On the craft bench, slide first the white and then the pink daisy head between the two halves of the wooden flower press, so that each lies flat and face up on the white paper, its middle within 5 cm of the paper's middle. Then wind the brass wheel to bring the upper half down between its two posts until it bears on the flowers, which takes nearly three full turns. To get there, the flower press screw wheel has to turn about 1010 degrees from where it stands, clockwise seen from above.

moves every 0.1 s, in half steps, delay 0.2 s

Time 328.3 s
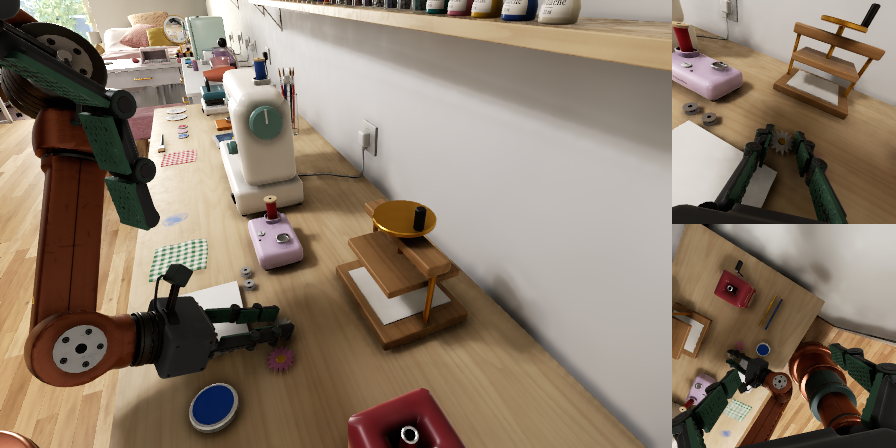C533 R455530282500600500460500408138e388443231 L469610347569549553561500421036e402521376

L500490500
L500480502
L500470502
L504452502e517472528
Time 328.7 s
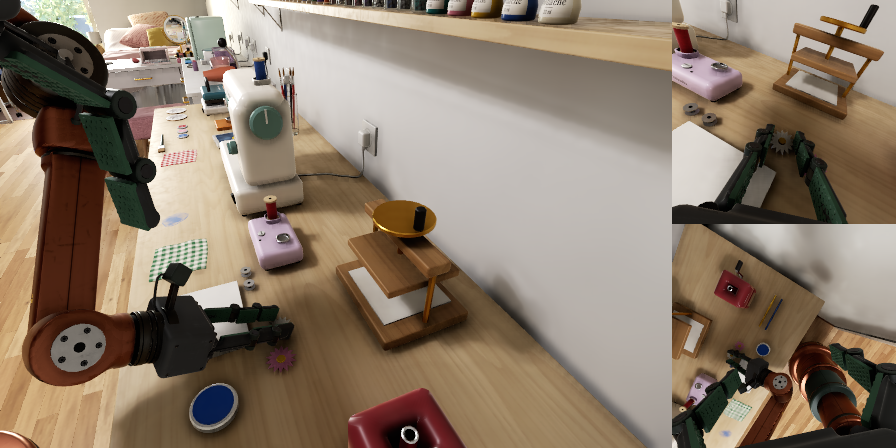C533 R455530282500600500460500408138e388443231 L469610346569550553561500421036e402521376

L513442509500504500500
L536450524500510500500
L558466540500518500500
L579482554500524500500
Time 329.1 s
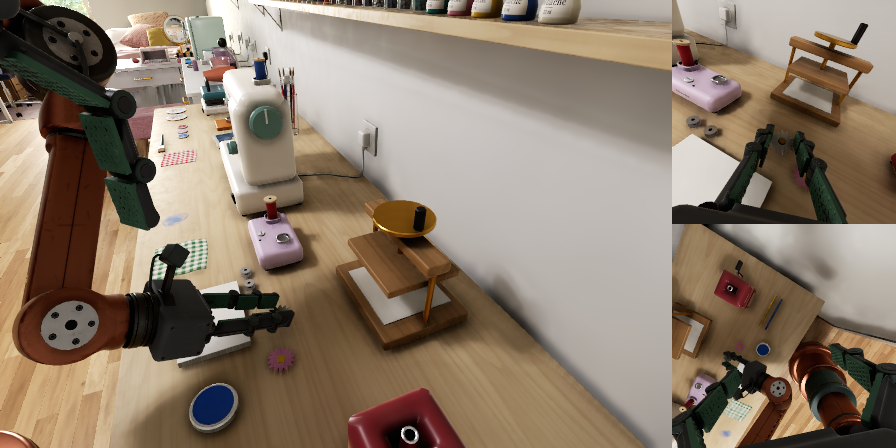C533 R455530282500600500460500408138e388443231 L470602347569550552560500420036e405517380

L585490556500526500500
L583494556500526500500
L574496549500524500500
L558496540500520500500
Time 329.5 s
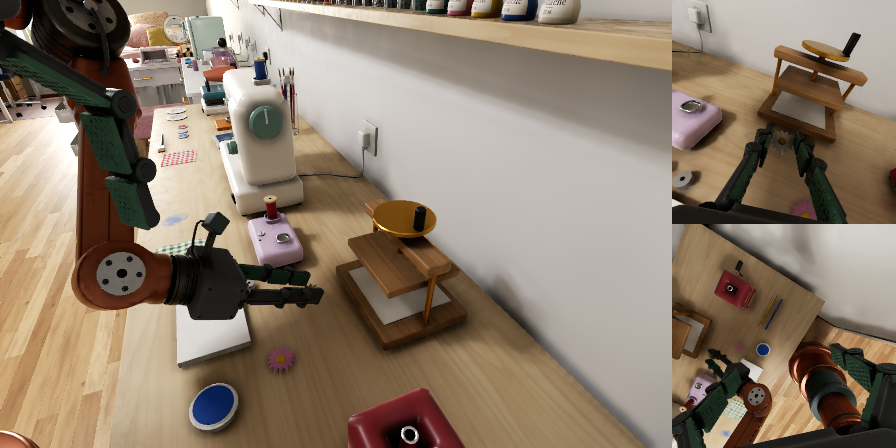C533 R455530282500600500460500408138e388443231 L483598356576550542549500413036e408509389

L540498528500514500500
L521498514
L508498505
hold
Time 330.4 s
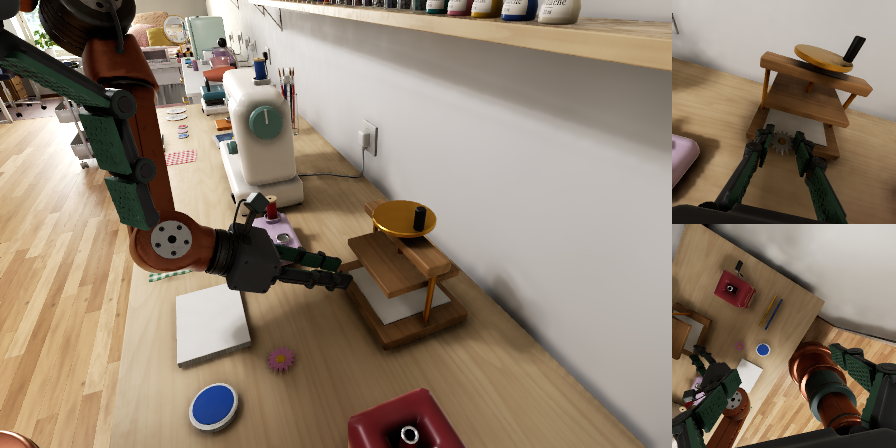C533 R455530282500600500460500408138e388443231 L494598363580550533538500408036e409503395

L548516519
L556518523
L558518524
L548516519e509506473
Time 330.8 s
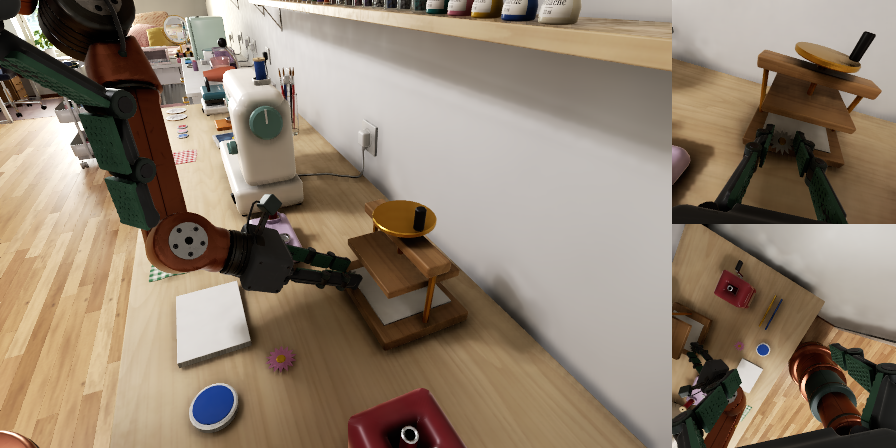C533 R455530282500600500460500408138e388443231 L499600365580550533539500408036e410504393

L537514516
L523510510
L515508508
hold
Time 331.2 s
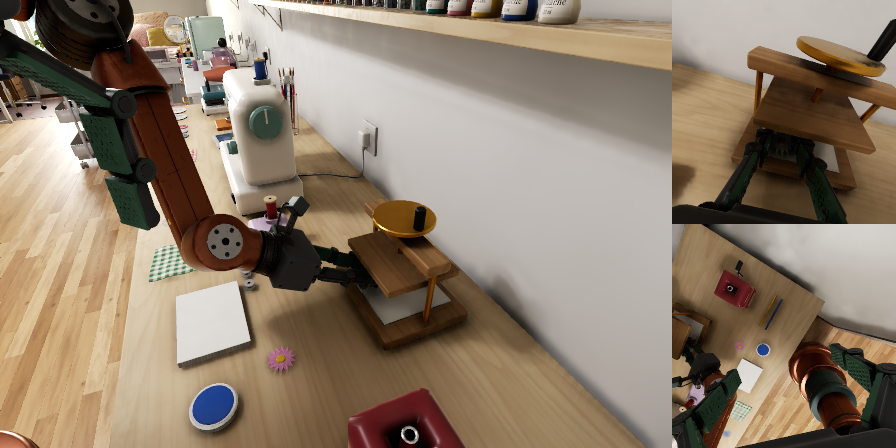C533 R455530282500600500460500408138e388443231 L508603369580550533539500408036e411506388

L504502500500500500508
hold
hold
hold
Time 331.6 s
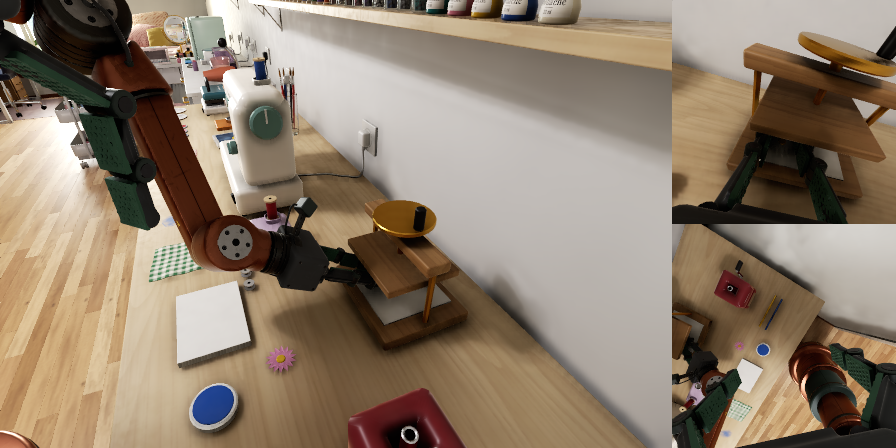C533 R455530282500600500460500408138e388443231 L510604370580550533538500408036e411506386

hold
hold
L490496497
L479490492
L461482484
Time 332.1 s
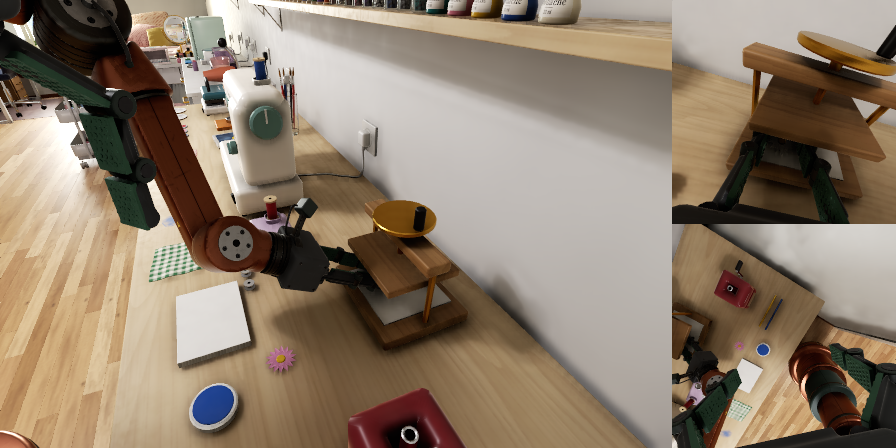C533 R455530282500600500460500408138e388443231 L510604370580550533539500408044e411507386

L444476477
L425468469
L411466459
L407470447500500500500
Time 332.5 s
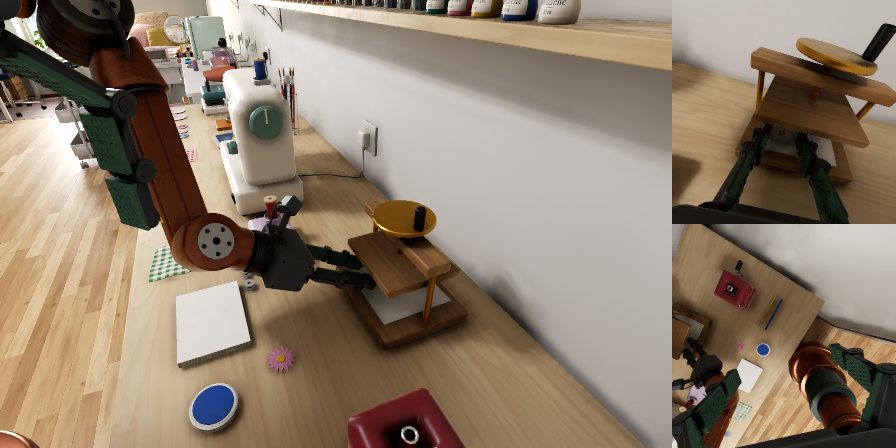C533 R455530282500600500460500408138e388443231 L503601367580550533538500408044e411505390

L412480433500500500503e496504504
L420494418
L428504409
L433510401
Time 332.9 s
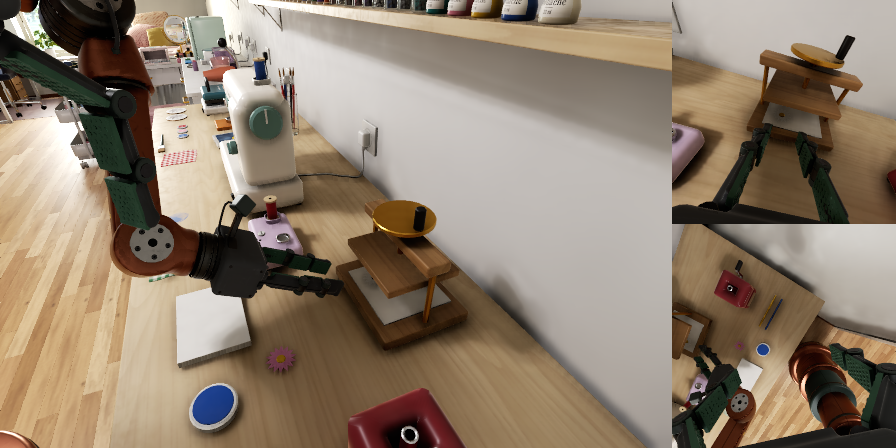C533 R455530282500600500460500408138e388443231 L488597358580550533538500408045e409503395

L437512404
L440516410
L447522423
L465530448
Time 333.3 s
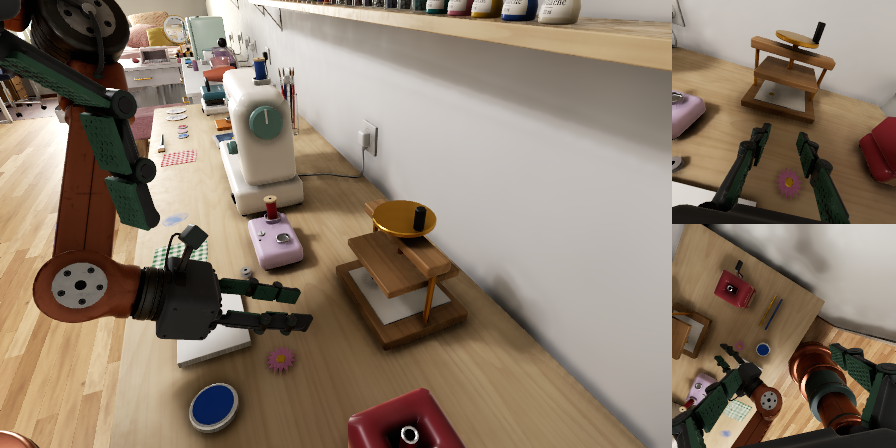C533 R455530282500600500460500408138e388443231 L476598341580550533538500408047e408509388

L482532474e493522465
L495524493
hold
hold
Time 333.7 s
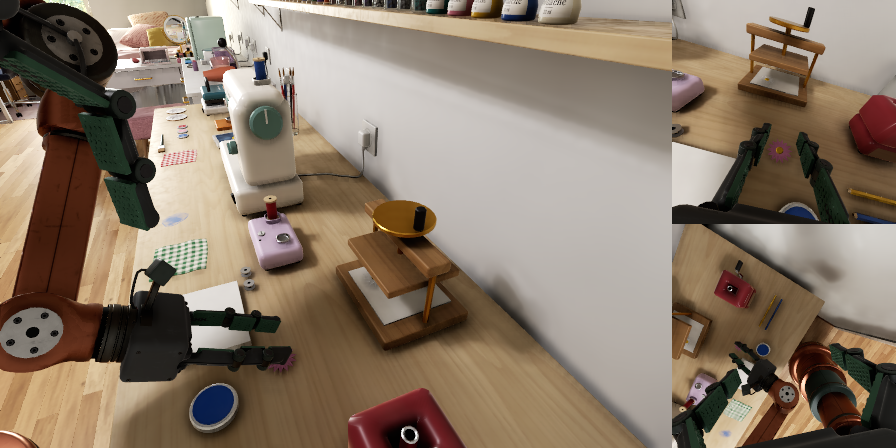C533 R455530282500600500460500408138e388443231 L470603333580550533539500408047e406516380

hold
hold
L500508500
L500516498
L500524498
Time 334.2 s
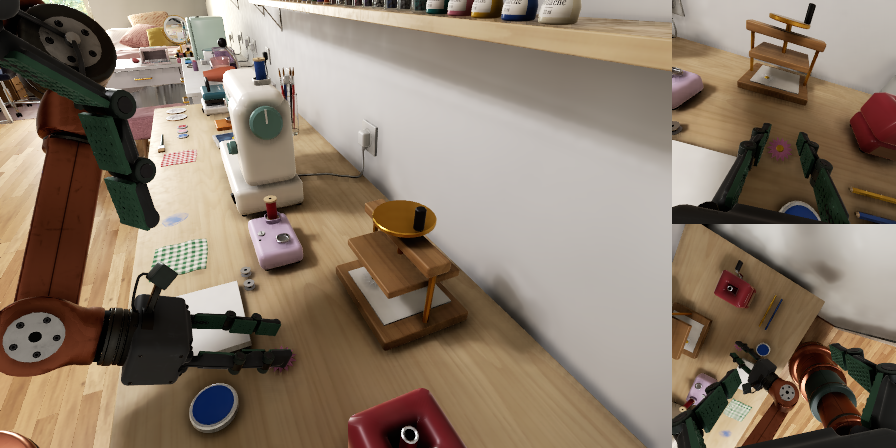C533 R455530282500600500460500408138e388443231 L470604333580550533538500408047e406516379

L500526498
L500524500
L498520498
L500512500
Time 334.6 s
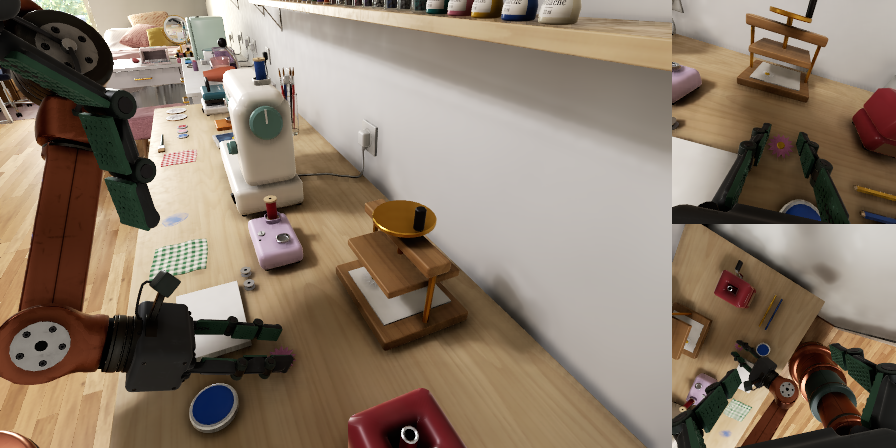C533 R455530282500600500460500408138e388443231 L471608333580550533538500408047e405518377

hold
hold
hold
L498498500500500500489
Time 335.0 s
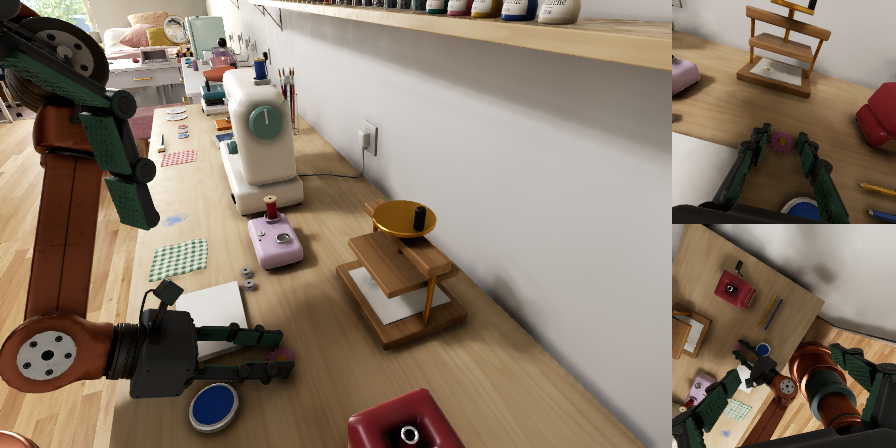C533 R455530282500600500460500408138e388443231 L471611333580550533538500408047e404519375

hold
hold
L500500500
hold
hold
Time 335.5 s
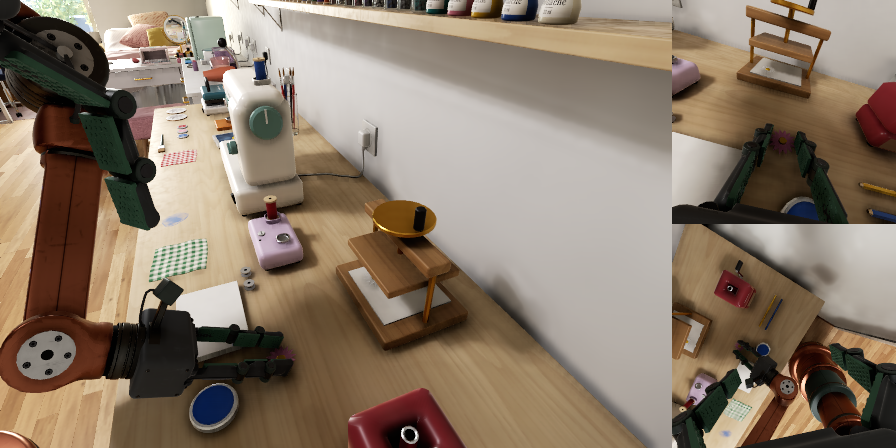C533 R455530282500600500460500408138e388443231 L470611333580550533538500408038e404519375

hold
hold
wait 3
L500498498500500500497
L500498498500500500496
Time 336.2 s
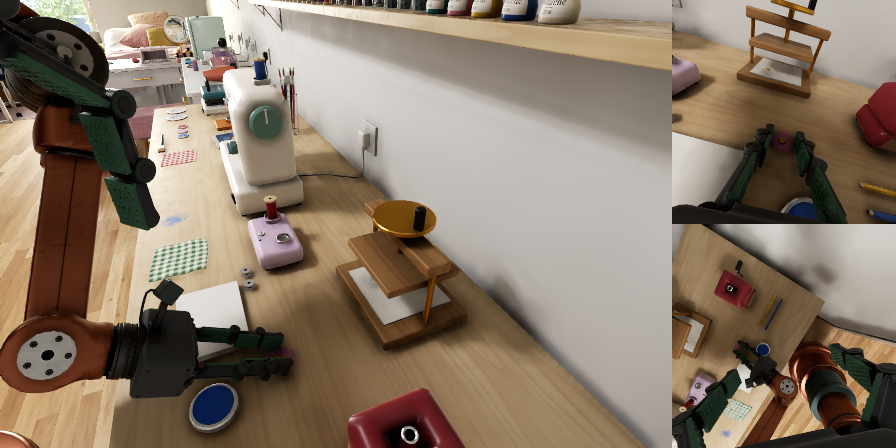C533 R455530282500600500460500408138e388443231 L470611333580550533538500408036e404519375

L500494500500500500509
L500490500500500500490
L500478500500500500510
L500466500500500500490
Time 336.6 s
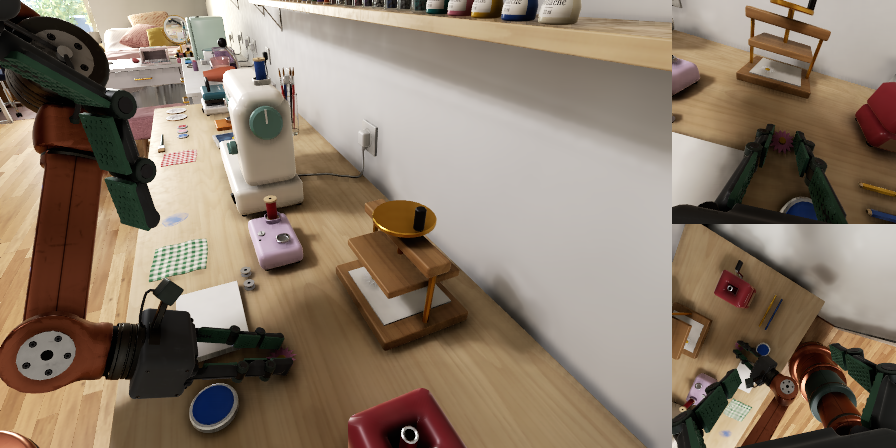C533 R455530282500600500460500408138e388443231 L470610332580550533538500408035e404519375

L508450505
L519442512
L538452524500500500505
L534474521
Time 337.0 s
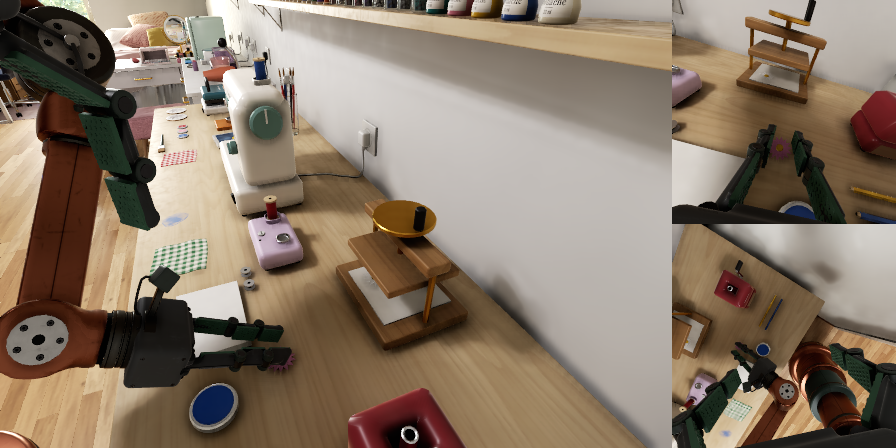C533 R455530282500600500460500408138e388443231 L471604333580550533538500408027e406517378

hold
hold
hold
L487508493500500500507
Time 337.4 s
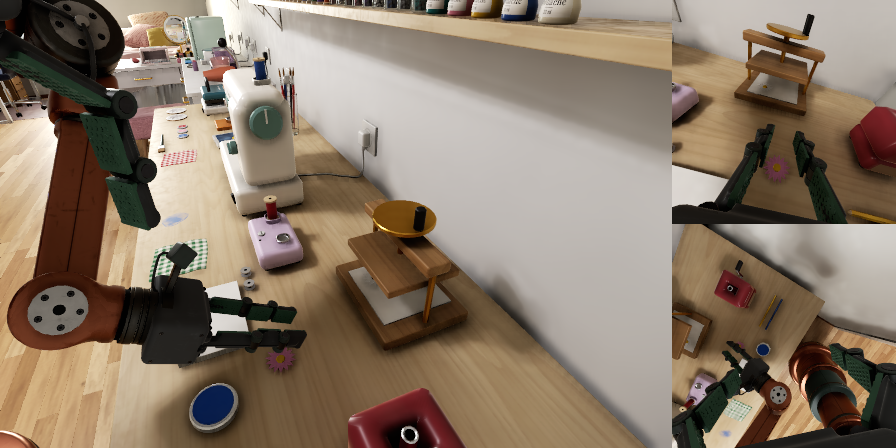C533 R455530282500600500460500408138e388443231 L476600336580551533538500408035e408512382

L475518486500500500513
L468526481
L470524481
L477518486
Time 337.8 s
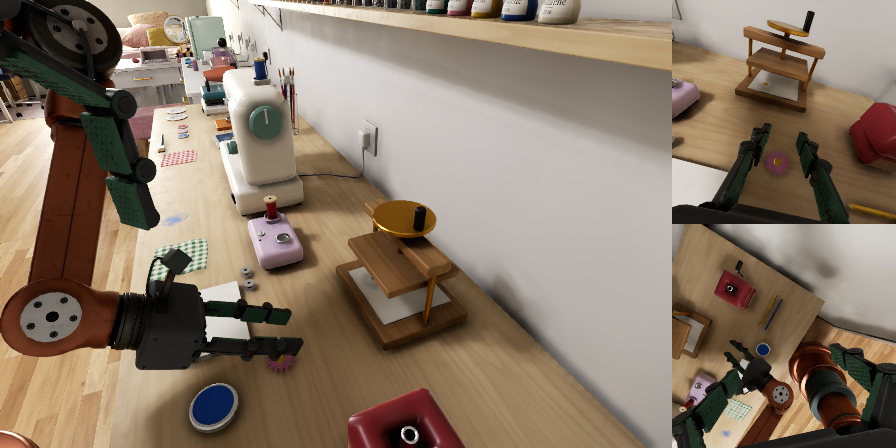C533 R455530282500600500460500408138e388443231 L474601334580551533538500408048e407513381

hold
hold
hold
L500506502502500498500
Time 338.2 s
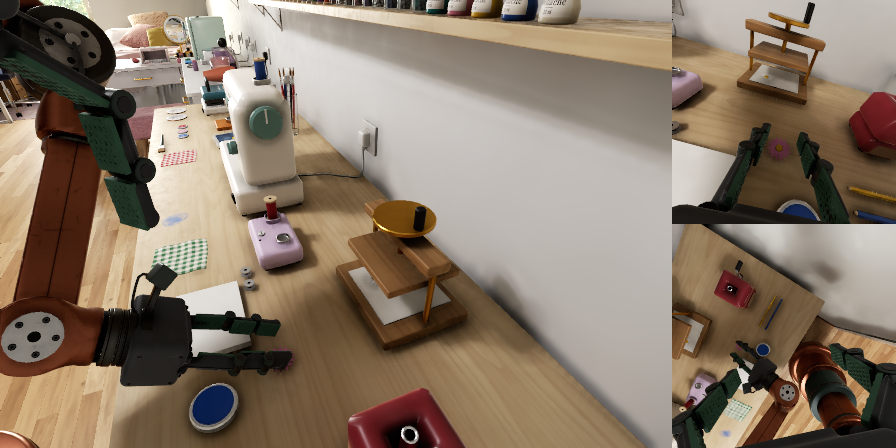C533 R455530282500600500460500408138e388443231 L470604332580550533538500408048e405517379

L500514502
L500524502
L500526500
L500526500
L500522500
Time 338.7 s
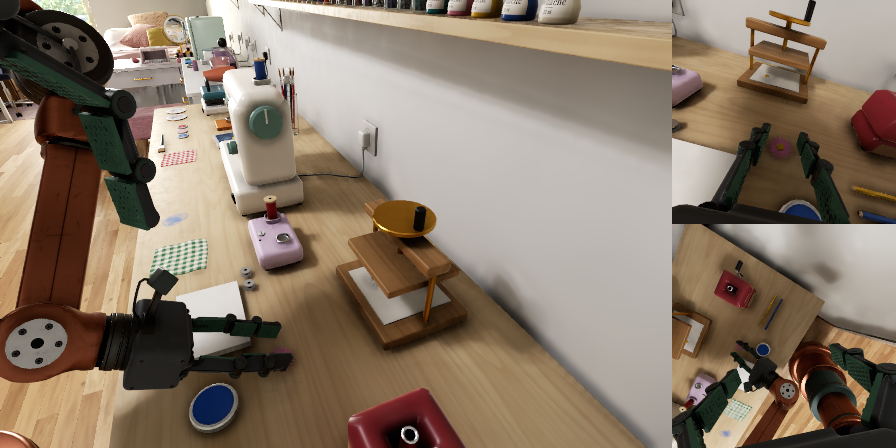C533 R455530282500600500460500408138e388443231 L470606333580549534538500408048e405518377

hold
hold
L498500498
L498500498500500500486
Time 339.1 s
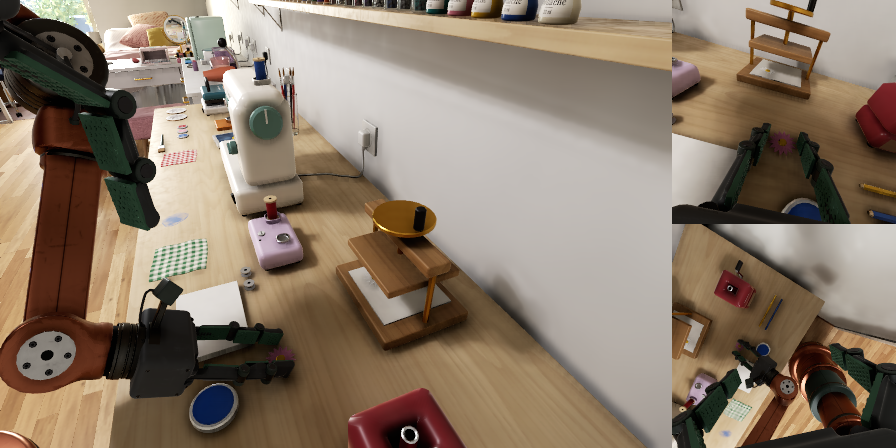C533 R455530282500600500460500408138e388443231 L471610333580549534538501408048e403520375

hold
hold
hold
hold
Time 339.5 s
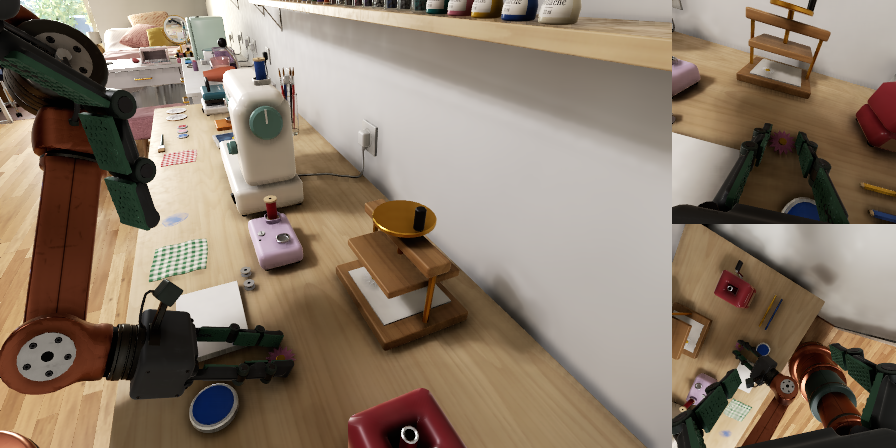C533 R455530282500600500460500408138e388443231 L471611333580549534538500408043e403520375

hold
hold
hold
L500498500
L500496500
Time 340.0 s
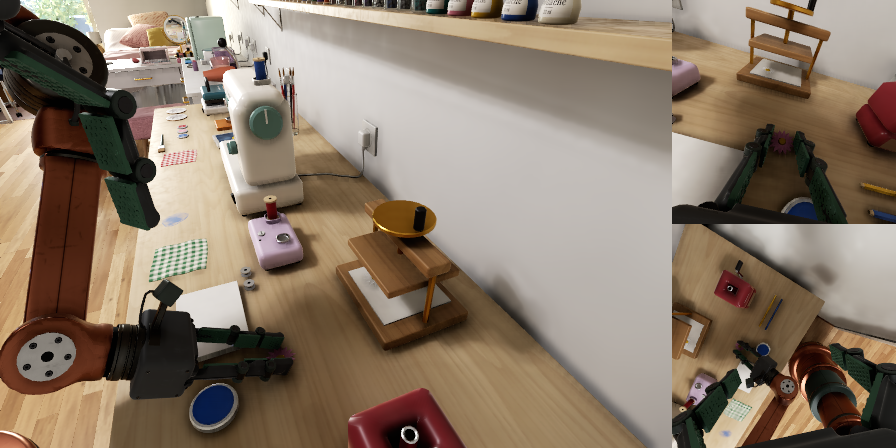C533 R455530282500600500460500408138e388443231 L470611333580549534538500408036e403520375

L500494500
L500490500
L500480500
L500466502
L508450505
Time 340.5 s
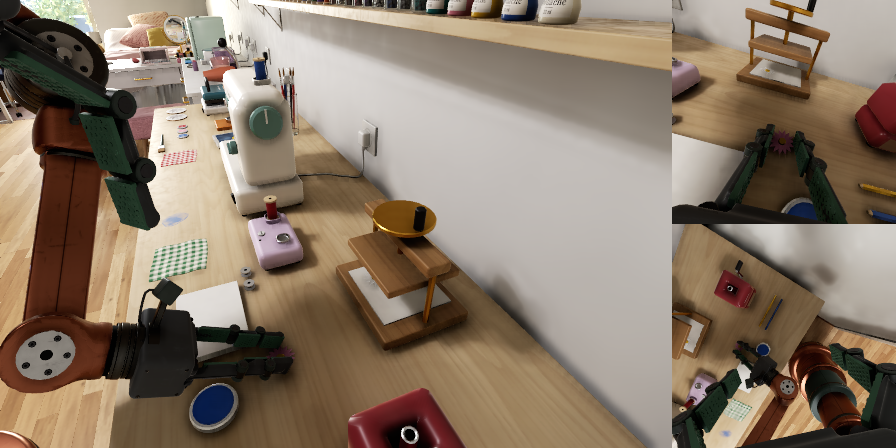C533 R455530282500600500460500408138e388443231 L470610333580549534538500408035e403520376

L519440512
L546450525
L570468541e526462523
L589488553e525464514
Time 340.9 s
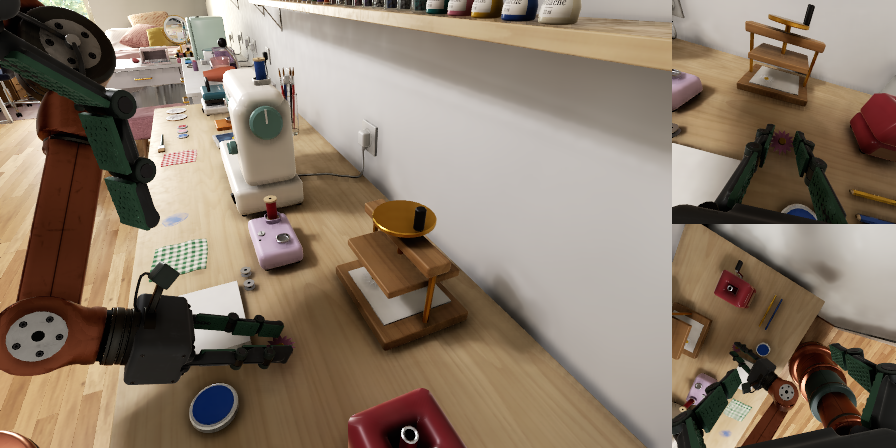C533 R455530282500600500460500408138e388443231 L472603333580550533538500408035e406516380

L595494557
L593496553
L584496550
L567494539
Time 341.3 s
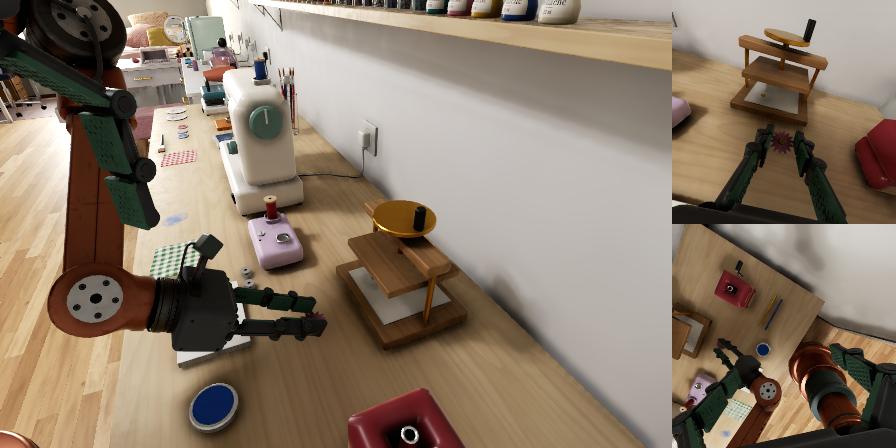C533 R455530282500600500460500408138e388442231 L485599341580549534539500408035e410510383

L548496527
L525498514
L509498507500498500500
hold
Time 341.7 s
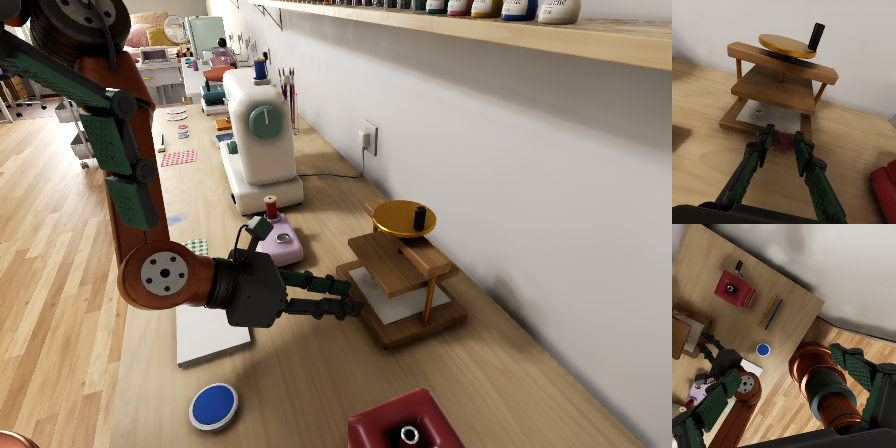C533 R455530282500600500460500408138e388442231 L498598348580549534538501408035e412507383

hold
hold
hold
hold
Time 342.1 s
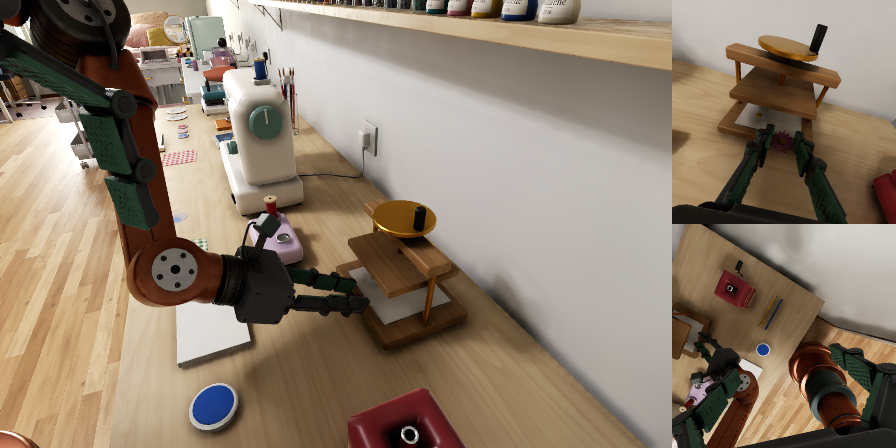C533 R455530282500600500460500408138e388443231 L499598349580549534539501408035e412507383

hold
hold
L498500498
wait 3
L508502505
L519506510
L537510516498502500500
L550514521
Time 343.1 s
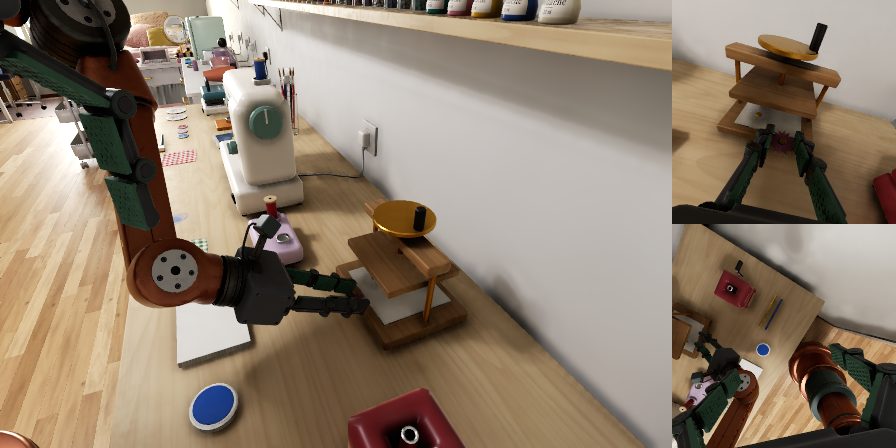C533 R455530282500600500460500408138e388443231 L500598350580549534539501408035e412507383

L558518524
L558518524
L548516519
L539512516
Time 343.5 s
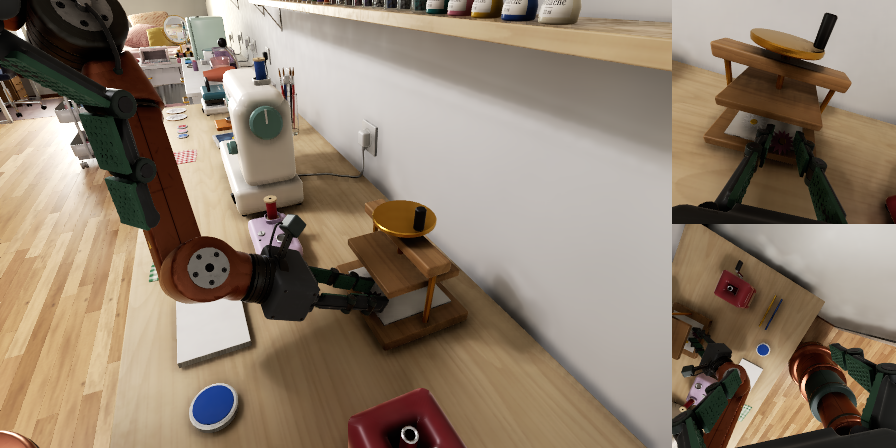C533 R455530282500600500460500408138e388442231 L509601353580549534539500408035e412508380

L525510510
L517508508
hold
L502502502500500502509
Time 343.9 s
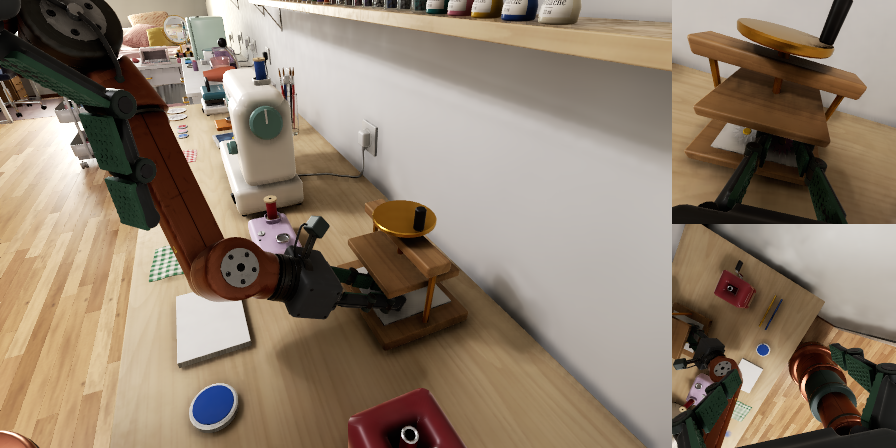C533 R455530282500600500460500408138e388442231 L515604356580550533539500408035e413510375

hold
hold
hold
hold
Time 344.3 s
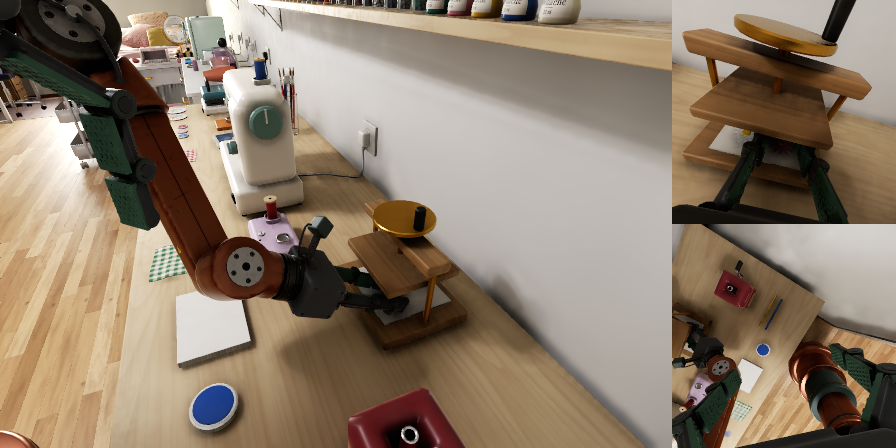C533 R455530282500600500460500408138e388442231 L516604356580550533539500408044e413510374

hold
L490496495
L479490490
L458482482
L438472474
L417464466e501476550
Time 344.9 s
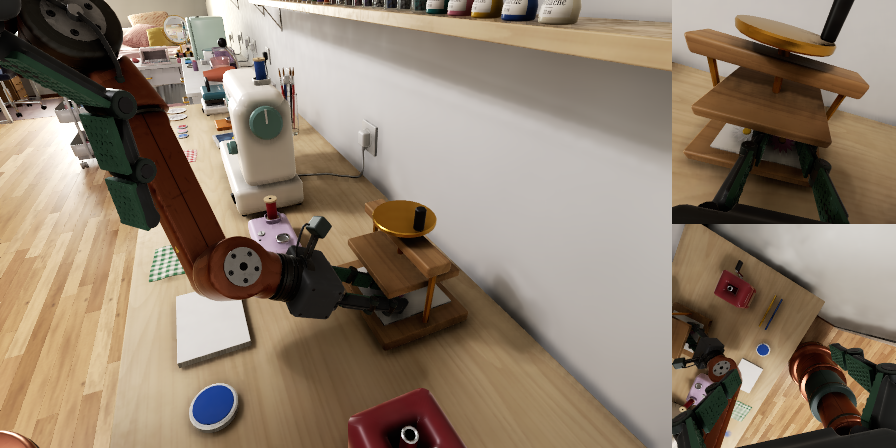C533 R455530282500600500460500408138e388443231 L515604356580550533538500408044e413510375

L407454463500500500490e501472552
L412434471497500508500
L429412485492500515474
L459390506490500525500
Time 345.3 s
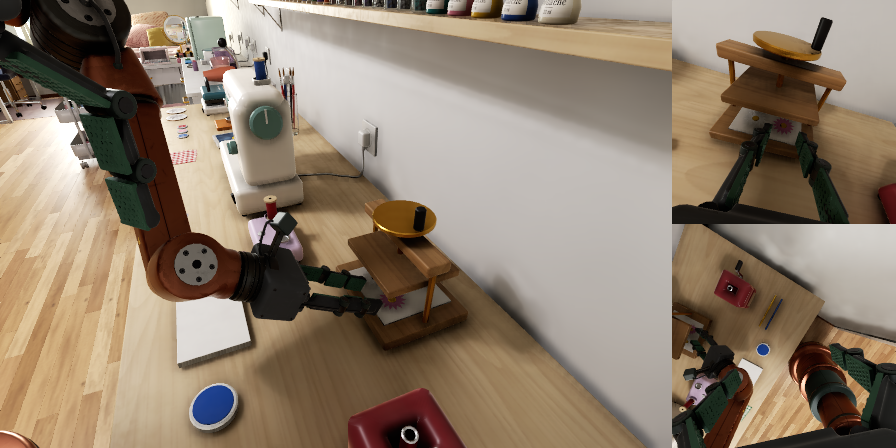C533 R455530282500600500460500408138e388443231 L502598350580551533538500408044e413506384

L486380523487500533476
L505372535486500537500
L517376536486500537487
L535390535489500527500
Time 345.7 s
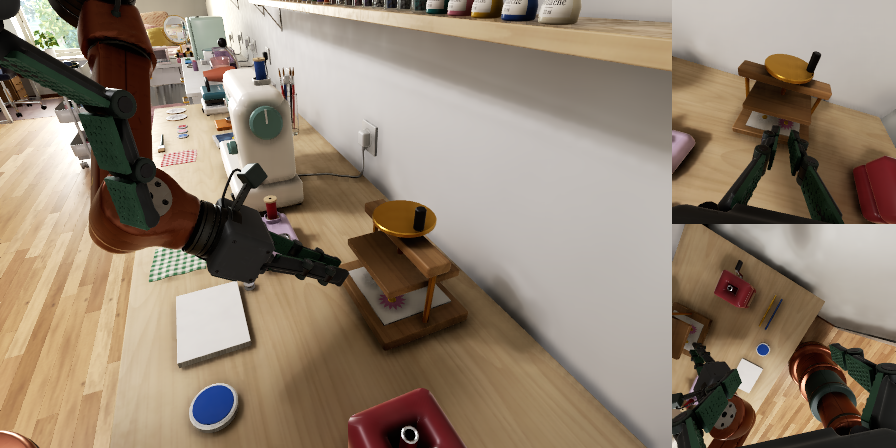C533 R455530282500600500460500408138e388443231 L493582350573562530538500407013e414492398

L553412535492498517500
L555440529
L548460521
L527480511
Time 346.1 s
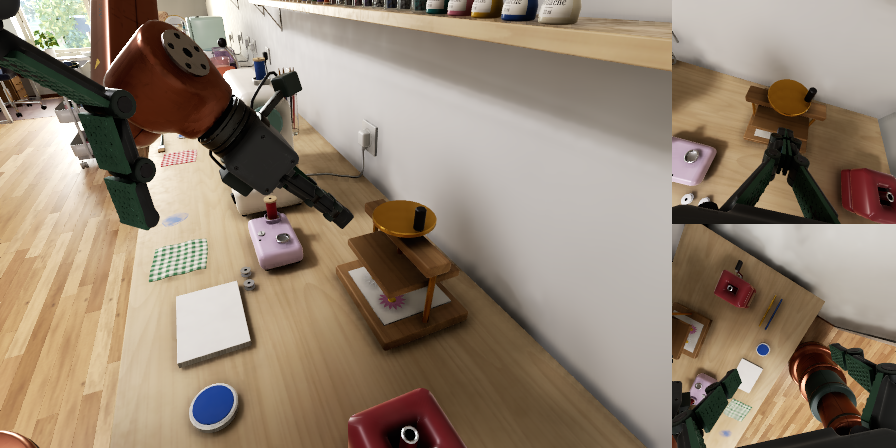C533 R455530282500600500460500408138e388443231 L496564356561575525538500407000e416473408

L512490505500500500500
hold
hold
hold
